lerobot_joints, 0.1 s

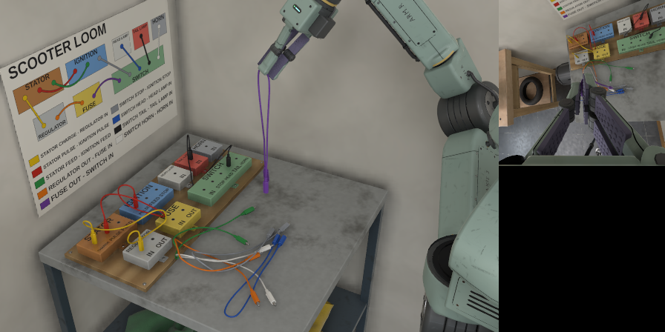R joints 69 120 -42 78 -58 103 40, 668 -73 453, 44 35 -83, 4 -93 -37, 2. Torso joints 578. Base. Camera 67 708 892, 53 -64 -56, -77 -64 -1
{"j1.pos": 68.7, "j2.pos": 119.8, "j3.pos": -41.9, "j4.pos": 77.7, "j5.pos": -58.1, "j6.pos": 103.2, "j7.pos": 39.6, "grip.pos": 2, "t1.pos": 578.1, "forward.pos": 0.0, "left.pos": 0.0, "turn_left.pos": 0.0}

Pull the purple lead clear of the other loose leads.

{"j1.pos": 68.7, "j2.pos": 119.8, "j3.pos": -41.9, "j4.pos": 77.7, "j5.pos": -58.1, "j6.pos": 103.2, "j7.pos": 39.5, "grip.pos": 0, "t1.pos": 578.1, "forward.pos": -0.1, "left.pos": 0.0, "turn_left.pos": 0.0}
